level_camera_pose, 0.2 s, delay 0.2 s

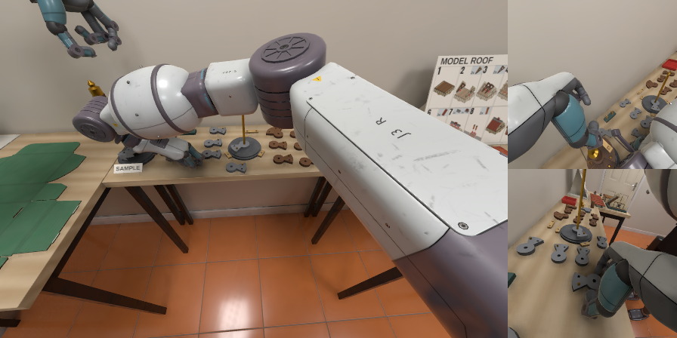R -230 433 430, 8 96 28, 97 -2 -24, 27, tips 25 26 133, 25 91 135, 9 55 93. L -376 127 513, 28 96 -8, -29 0 -96, 26, tips 24 -26 134, 25 -90 135, 8 -54 93. Base. Camera 432, 0 73 68, 100 0 0
R443608358508596528597498476027t500500500i500500500m500500500 L406532378528596492471500404026t500500500i500500500m500500500 B500500500

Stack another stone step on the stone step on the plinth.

R443609358509596528597498477016t499508500i501492500 Li500499500
